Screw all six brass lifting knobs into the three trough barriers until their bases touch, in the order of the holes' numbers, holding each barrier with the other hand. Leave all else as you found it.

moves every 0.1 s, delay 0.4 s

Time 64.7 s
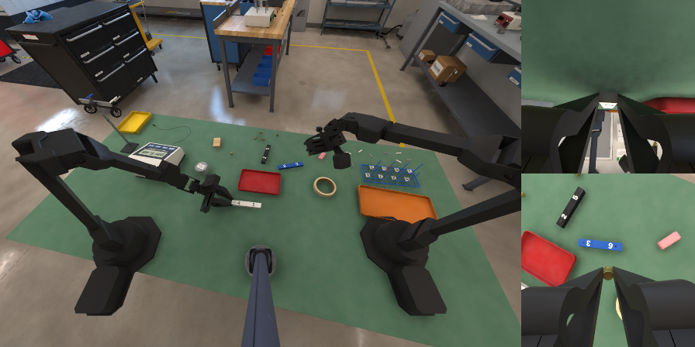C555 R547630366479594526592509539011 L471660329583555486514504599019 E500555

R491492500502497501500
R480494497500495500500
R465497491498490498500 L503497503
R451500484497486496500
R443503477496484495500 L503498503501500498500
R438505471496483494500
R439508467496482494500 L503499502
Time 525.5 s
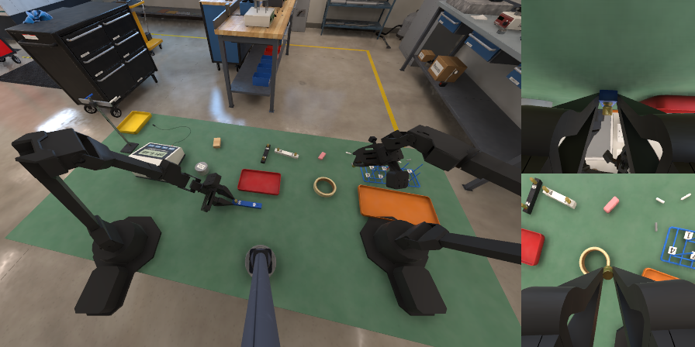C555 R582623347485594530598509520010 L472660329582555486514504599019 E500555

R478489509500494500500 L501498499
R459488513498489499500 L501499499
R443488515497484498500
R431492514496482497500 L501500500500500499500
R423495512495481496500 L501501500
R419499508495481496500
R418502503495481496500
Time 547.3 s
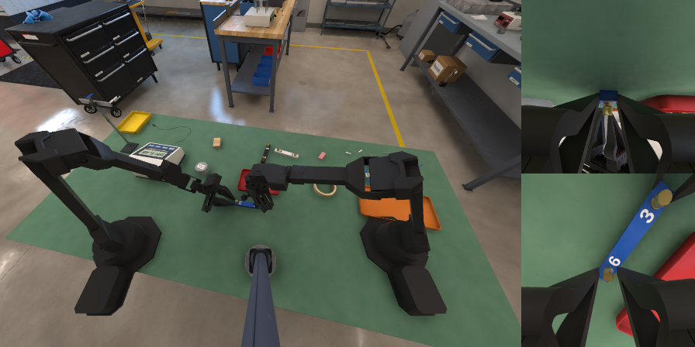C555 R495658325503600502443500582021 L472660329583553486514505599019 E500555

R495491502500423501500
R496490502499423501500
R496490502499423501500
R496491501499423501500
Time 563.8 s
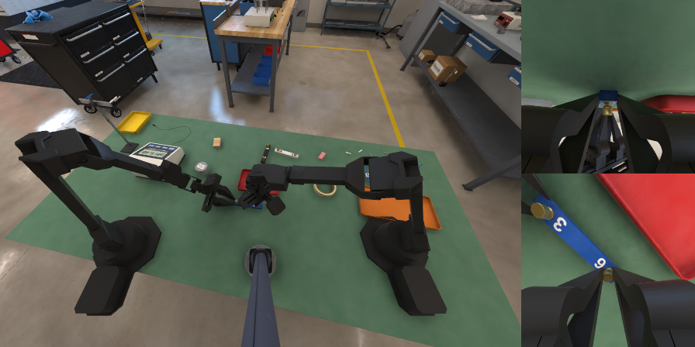C555 R495659325502600502581497558011 L472660329583553486514505599019 E500555

R496490500502577504500
R496490501502577504500
R496490501502577504500
R496490501502576504500
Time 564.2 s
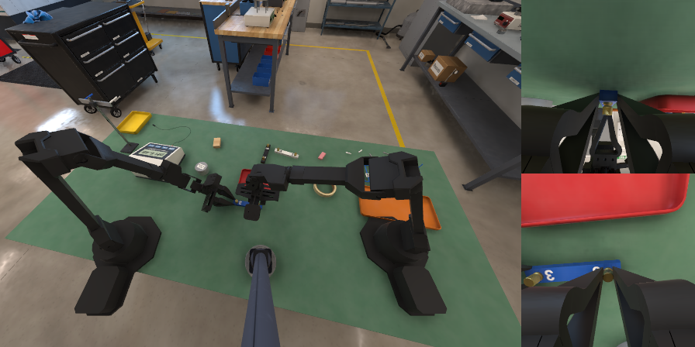C555 R495659325502600502596498473011 L472660329583553486514505599019 E500555

R496490501502576504500
R496490501502576504500
R496490501502577504500
R496490501502577504500
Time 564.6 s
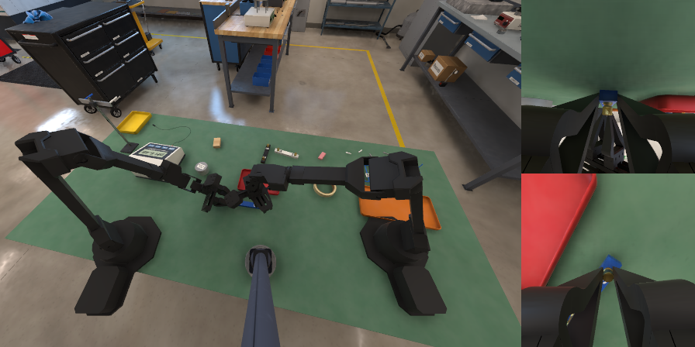C555 R495659325502600502539501408011 L472660329583553486514505599019 E500555

R496490501502577504500
R496490501501577504500
R496490501501577504500
R496490501501577504500
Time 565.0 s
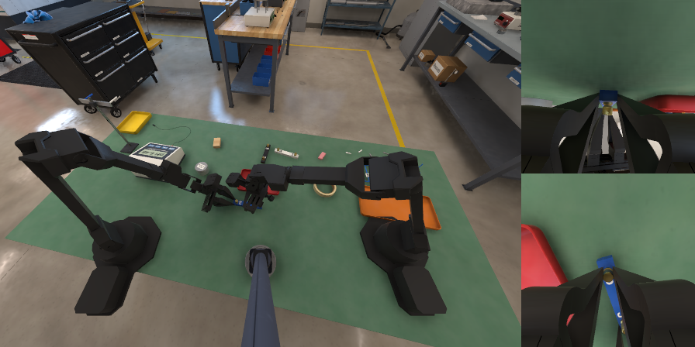C555 R495659325502600502453503412011 L472660329583553486514505599019 E500555

R496490501501577504500
R496490501502577504500
R496490501502577504500
R497490501502577504500
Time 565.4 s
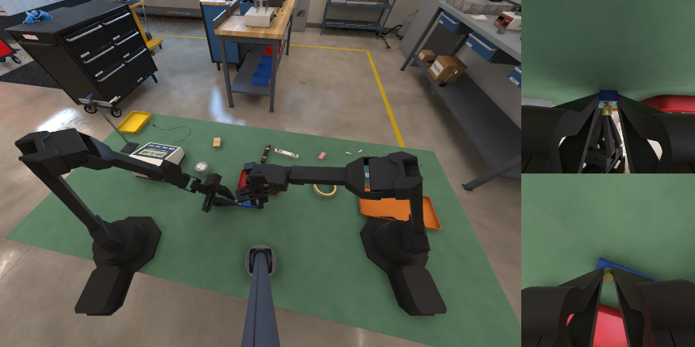C555 R495659325502600502402503482011 L472660329583553486514505599019 E500555

R497490501502577504500
R497490501501573504510
R497490501501552503500
R497490501501528503500
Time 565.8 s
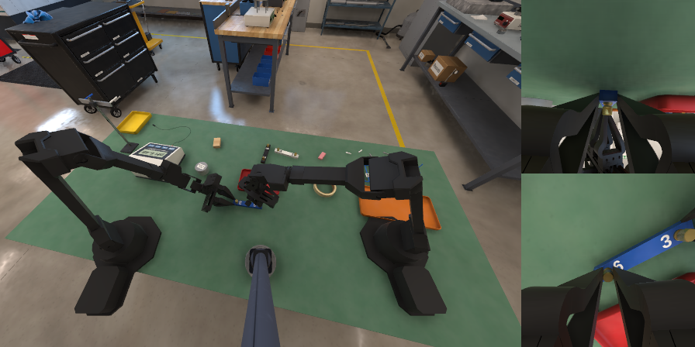C555 R495659325502600502425501566011 L472660329583553486514505599019 E500555

hold
R497490501501500502500
R496490501500477502500
R496490501500452501500
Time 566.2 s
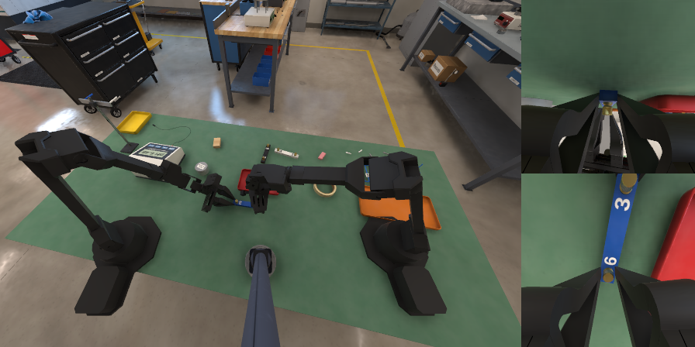C555 R495659325502600502496498600020 L472660329583553486514505599019 E500555

R496490501500433501500
R496490501500425501500
R495490501500423501500
R496490501499423501500
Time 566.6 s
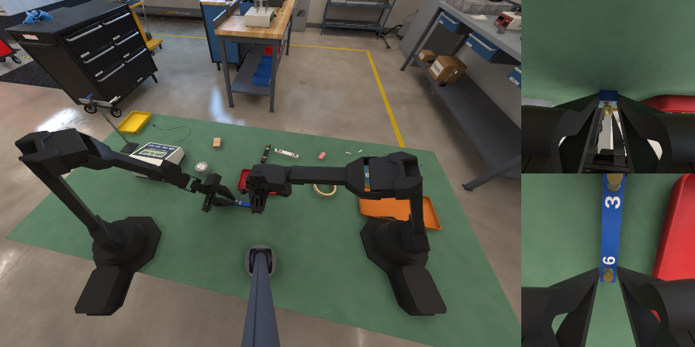C555 R495659325502600502498498600021 L472660329583553486514505599019 E500555

R496490501499423501500
R495490501499423501500
R495490501500423501500
R495490502500423501500
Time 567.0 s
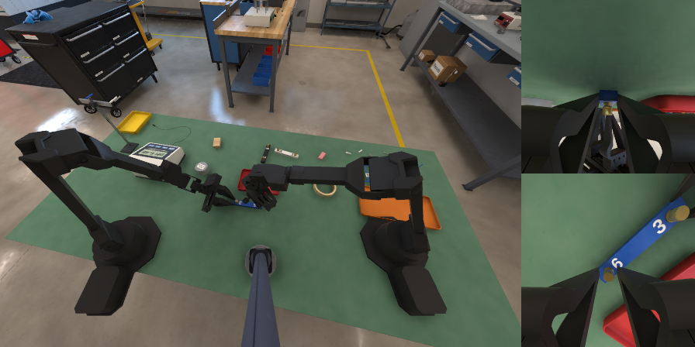C555 R496659325503600502426501568021 L472660329583553486514505599019 E500555

R495490502500423501500
R495490501500423501500
R495490501499423501500
R494490501499423501500
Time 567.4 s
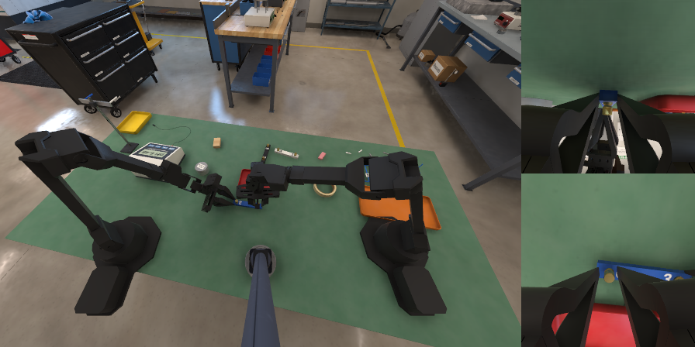C555 R496659325503600501401503484021 L472660329583553486514505599019 E500555

R494490501499423501500
R494490501500423502500
R494491501500424502500
R495491501500424502500
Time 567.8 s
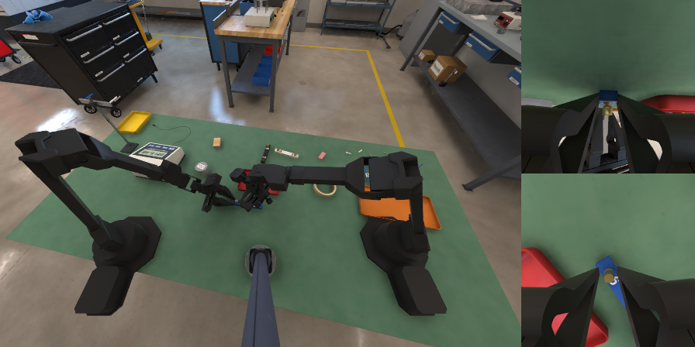C555 R496659325503600502450503413021 L472660329583553486514505599019 E500555

R496491500500423501500
R497490500500422500500
R497490500500422500500
R497490500500423500500
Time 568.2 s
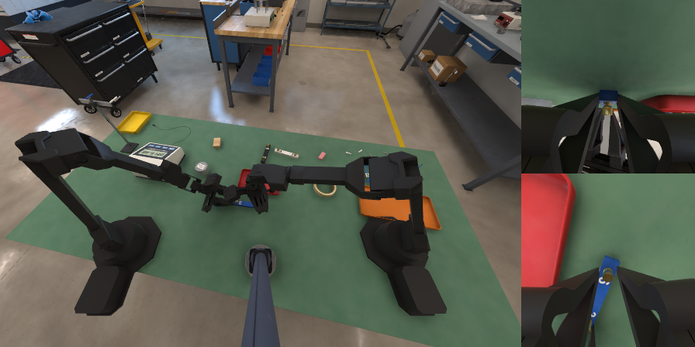C555 R495659325502600502537501407021 L472660329583553486514505599019 E500555

R497490500499423501500
R497490500499423501500
R497490500499423501500
R497490501500427501500
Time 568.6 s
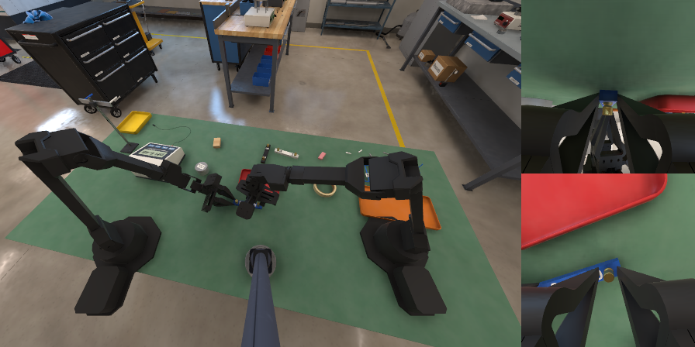C555 R495659326502600502596499470021 L472660329583553486514505599019 E500555

R497490501500448501500
hold
R497490501501490502500
hold
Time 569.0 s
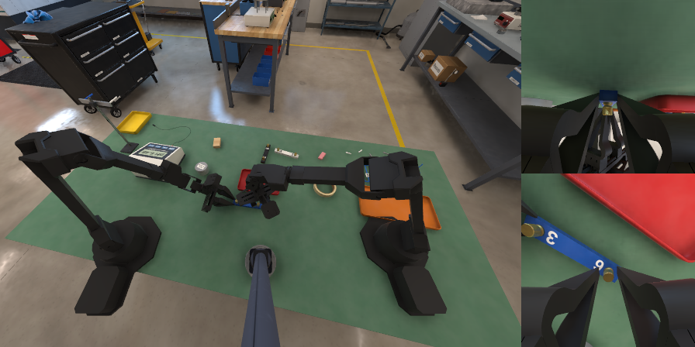C555 R495659325502600502582497556021 L472660329583553486514505599019 E500555

R496490501501498502479
hold
hold
hold
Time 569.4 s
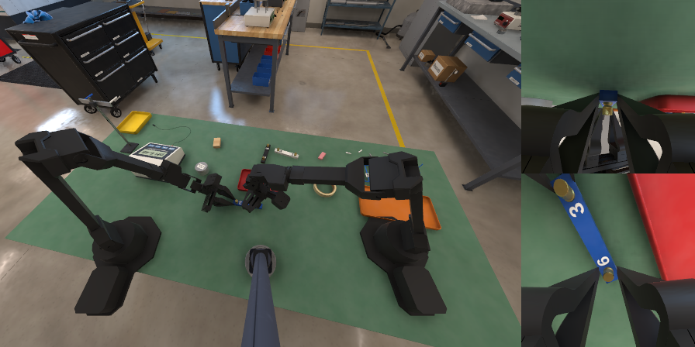C555 R495659325502600502550497587021 L472660329583553486514505599019 E500555

R496490501501504503500
R496490501501524503500
R496490501501549504500
R496490501502567504500
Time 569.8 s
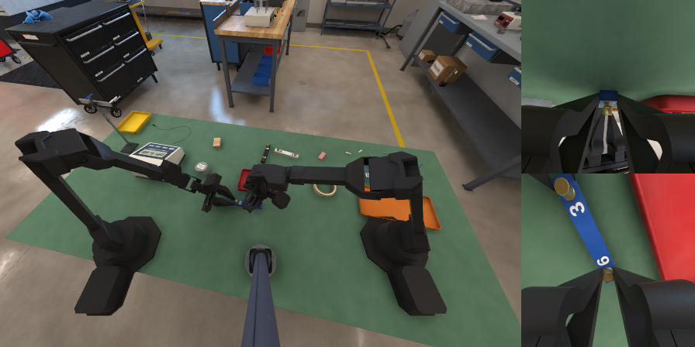C555 R495659325503600502549497587011 L472660329583553486514505599019 E500555

R496490501502575504500
R496490501502576504500
R496491501502576504500
R496491501502577504500
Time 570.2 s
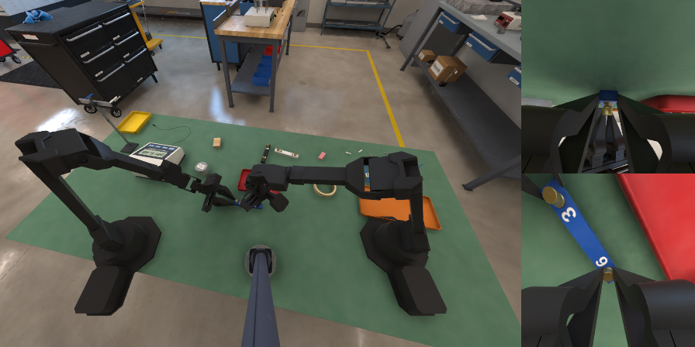C555 R495659325503600502567497574011 L472660329583553486514505599019 E500555

R496491501502577504500
R497491501502577504500
R497490501502577504500
R497490501502577504500
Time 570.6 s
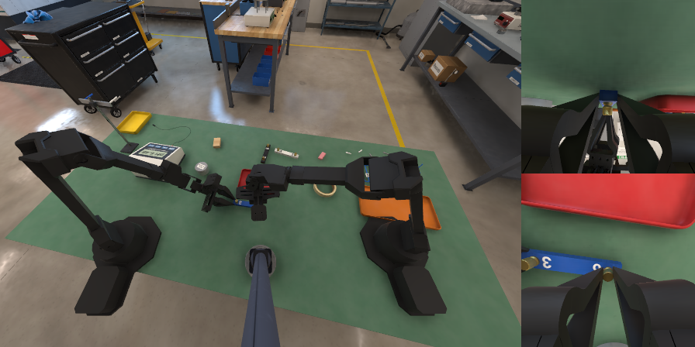C555 R495659325502600502600498496011 L472660329583553486514505599019 E500555

R497490501502576503500
R497490501502576503500
R497490500501576503500
R497490500501576503500
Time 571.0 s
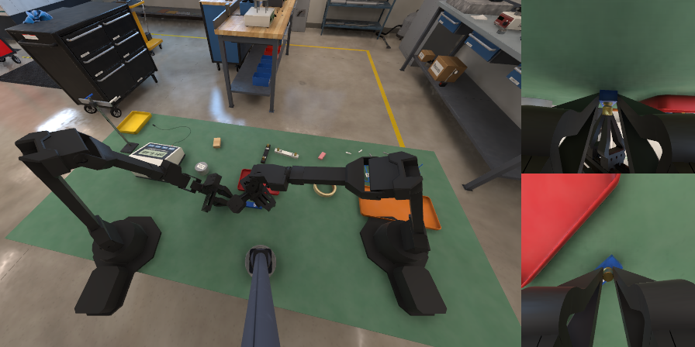C555 R495659325502600502558500419011 L472660329583553486514505599019 E500555

R497490500501577504500
R497490501502577504500
R497490501502577504500
R497490501502577504500
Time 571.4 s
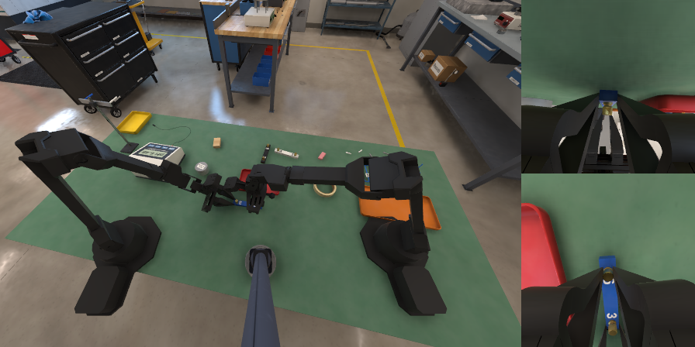C555 R495659325502600502473502404011 L472660329583553486514505599019 E500555

R497490501502577504500
R496490501501577504500
R496490501501576504500
R496490501501577504500
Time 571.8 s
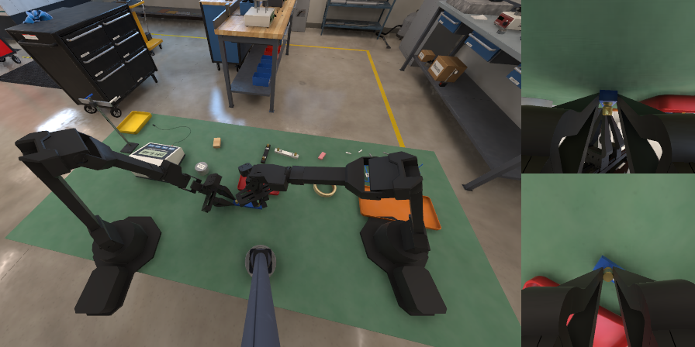C555 R495659325502600502408503461011 L472660329583553485514505599019 E500555

R496490501502577504500
R496490501502577504500
R496490501502573504510
R496490501502552504500
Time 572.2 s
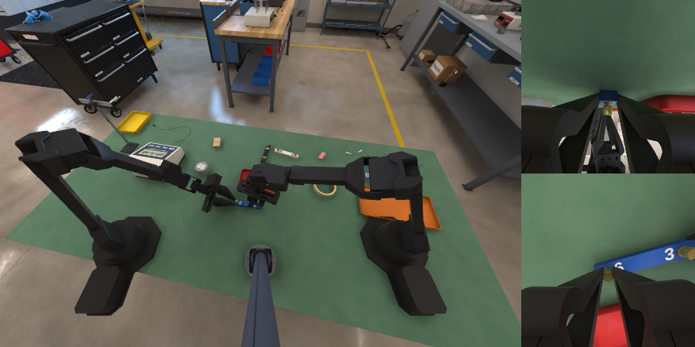C555 R496659325503600502412501547011 L472660329583553485514505599019 E500555

R496490501501528503500
R496490501
R496490501500499502500
R496490501500477502500
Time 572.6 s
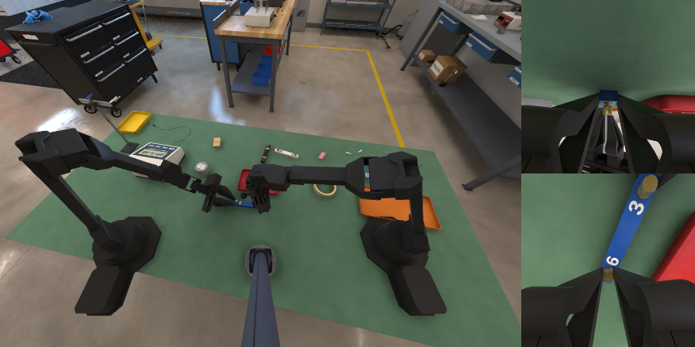C555 R496659325503600502481499598015 L472660329583553485514505599019 E500555

R495490501500452502500
R495490502500433502500
R495490502500426501500
R496490502500424501500
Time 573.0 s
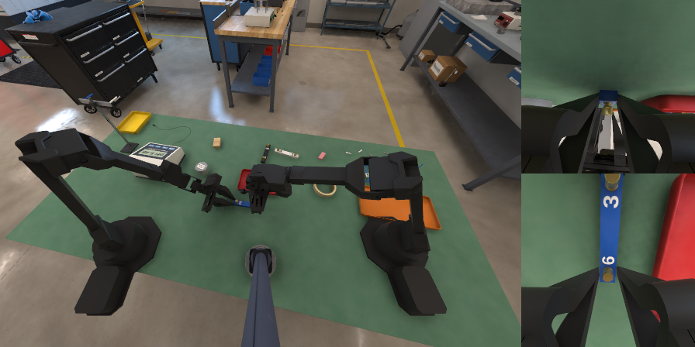C555 R496659325503600502504498600021 L472660329583553485514505599019 E500555

R496490502500423501500
R496490502499423501500
R496490501499423501500
R496490501499423501500
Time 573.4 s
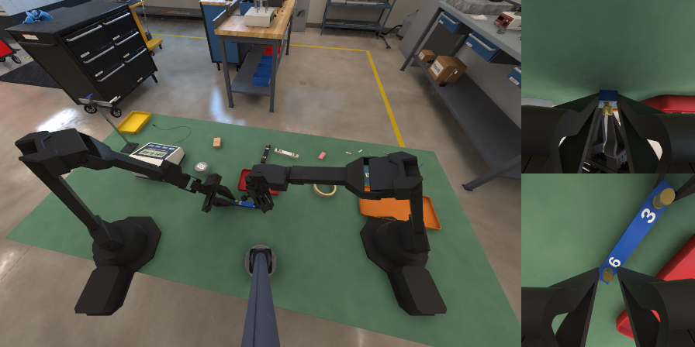C555 R495659325502600502443500582021 L472660329583553485514505599019 E500555

R495490502500423501500
R495490502500423501500
R495490502500424501500
R495490501500423501500
